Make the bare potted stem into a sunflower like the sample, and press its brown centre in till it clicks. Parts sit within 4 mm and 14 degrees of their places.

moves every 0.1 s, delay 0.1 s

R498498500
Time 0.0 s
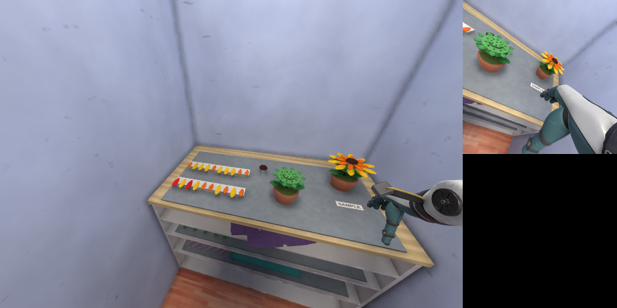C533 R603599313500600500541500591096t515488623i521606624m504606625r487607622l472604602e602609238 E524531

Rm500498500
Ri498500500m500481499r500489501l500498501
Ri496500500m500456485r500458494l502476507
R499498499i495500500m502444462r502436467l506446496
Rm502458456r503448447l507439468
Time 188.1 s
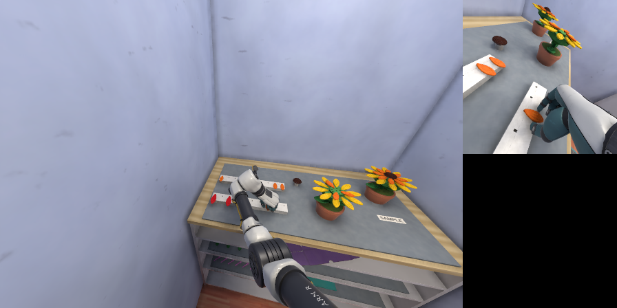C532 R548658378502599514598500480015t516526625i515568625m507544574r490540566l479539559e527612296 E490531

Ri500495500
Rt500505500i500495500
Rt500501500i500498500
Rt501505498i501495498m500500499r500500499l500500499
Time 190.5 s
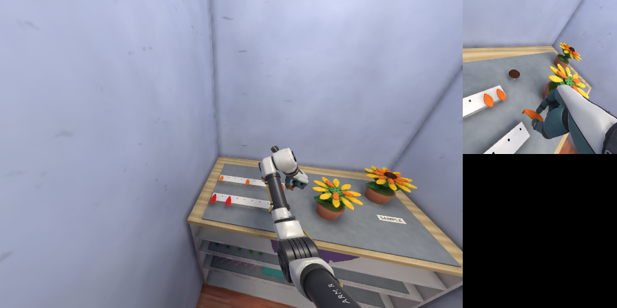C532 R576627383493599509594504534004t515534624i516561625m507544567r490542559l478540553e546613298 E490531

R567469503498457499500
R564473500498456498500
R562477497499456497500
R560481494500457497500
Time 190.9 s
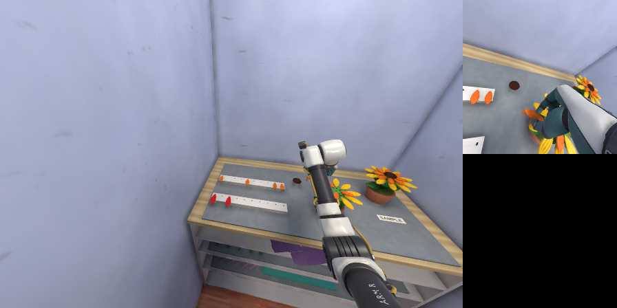C532 R598617384491600501566505575004t515534624i516561625m507544567r490542559l478540553e574607296 E490531

R555487492500460497500
R550491491501463497500
R541497490502467498500
R533500490502472498500
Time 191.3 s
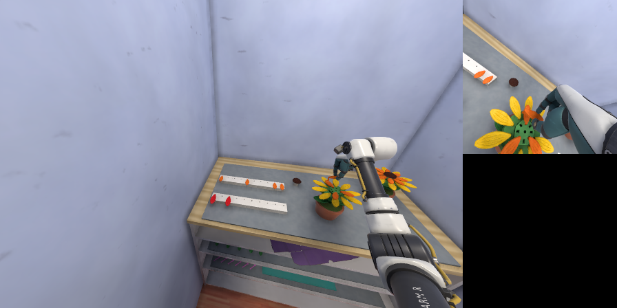C532 R623612382497600497511503599004t515534624i516561625m507544567r490542559l478540553e595595290 E490531

R524504490502479498500
R518508491502484498500
R511510493502489499500
R505509496
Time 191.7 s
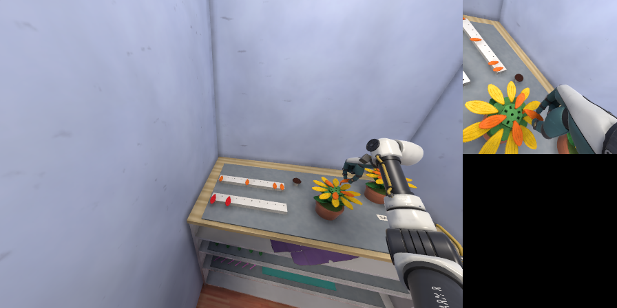C532 R632615379500600499484501599004t515534624i516561625m507544567r490542559l478540553e601588288 E490531

R500506497
hold
R498499498
hold
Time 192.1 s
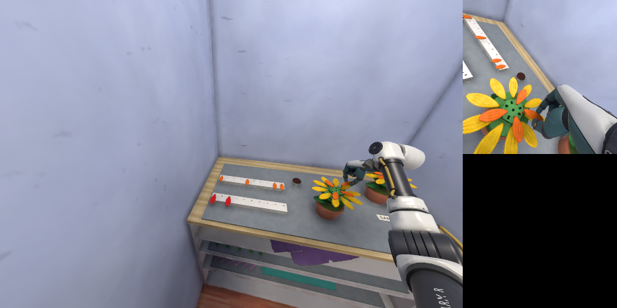C532 R633617378500600500481500598004t515534624i516561625m507544567r490542559l478540553e602588288 E490531

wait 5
R498497498
hold
hold
hold
R499499498
R499500498500499500500
R500502498
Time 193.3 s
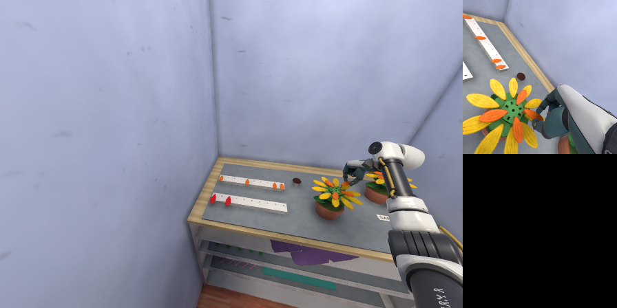C532 R633617378500600500481500598004t515534624i516561625m507544567r490542559l478540553e602588287 E490531

R499503498500499500500
R499504498500499500500
R499505498
R499505498
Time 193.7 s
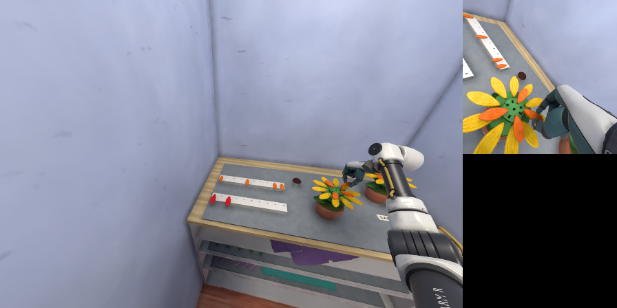C532 R633619378500600500479500598004t515534624i516561625m507544567r490542559l478540553e602588288 E490531

R498504498
R498504498
R498504498
R499504498
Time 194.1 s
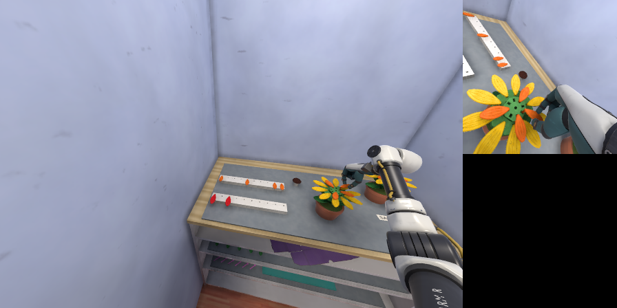C532 R633621378500600500479500598004t515534624i516561625m507544567r490542559l478540553e601589287 E490531

R499503498
R499503498
R498503498
R498502498
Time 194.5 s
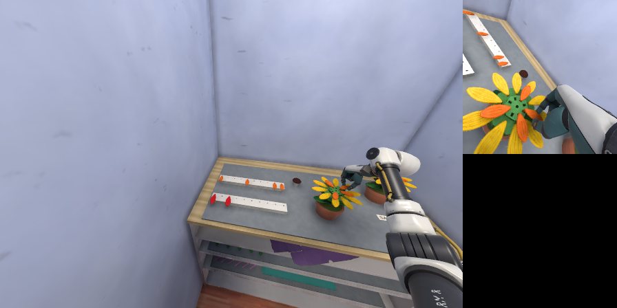C532 R633624378500600500479500598004t515534624i516561625m507544567r490542559l478540553e601590287 E490531

hold
R499499498
hold
hold
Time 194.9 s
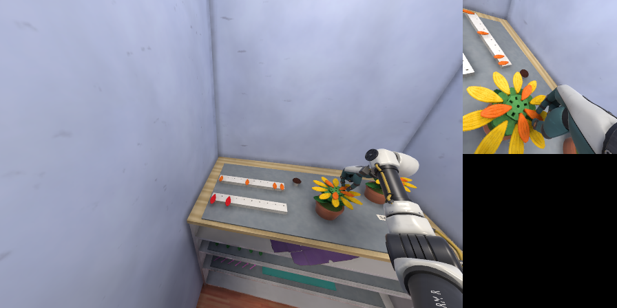C532 R633625378500600500479500598004t515534624i516561625m507544567r490542559l478540553e601590287 E490531

Rt500505499
Rt500502499i501497499
Rt500499500i500499500
Rt500498500i500502500
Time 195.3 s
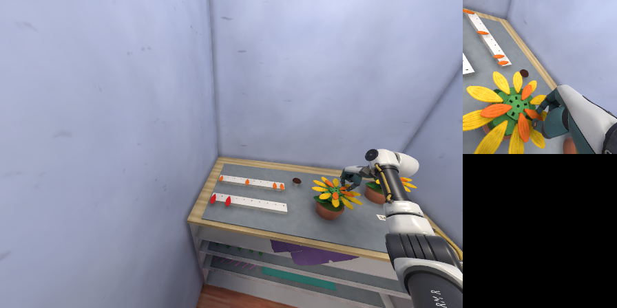C532 R633625378500600500479500598004t515534624i516561625m507544567r490542559l478540553e601590287 E490531

Rt500496500i499505500
Rt500494500i499507500m500500502r500500502l500500501
Rm500500505r500500503l500500502
Ri500502500r500500504
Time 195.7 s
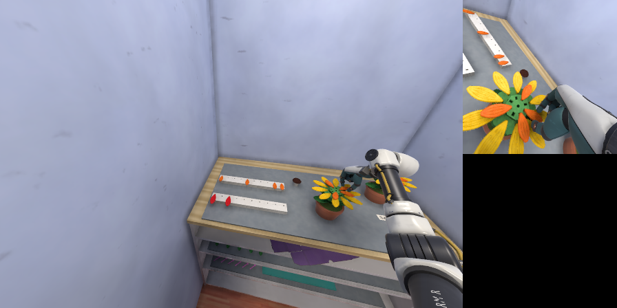C532 R633625378500600500479500598010t515529624i515565625m507544567r490542559l478540554e601590287 E490531

Rm499500505l500500502
R498495498m499500502r500500502
R498491498m499500502r500500502l500500502
R495485499500499499500m500500502
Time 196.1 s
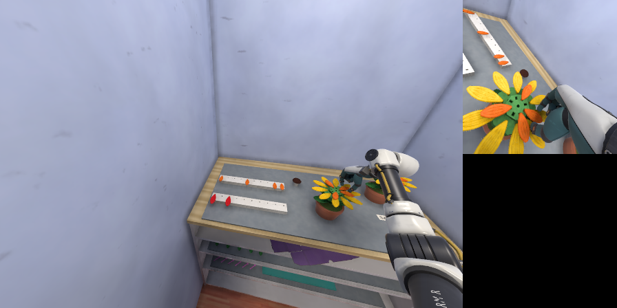C532 R633625378500600500479500598014t515526624i515568625m506544573r490541563l478540556e601590287 E490531

R489480501500497499500r500500502l500500502
R476480504501495499500m500500501r500499501
R461486508501492498500r500499501l501500501
R446494510501488497500r500499501l501499501
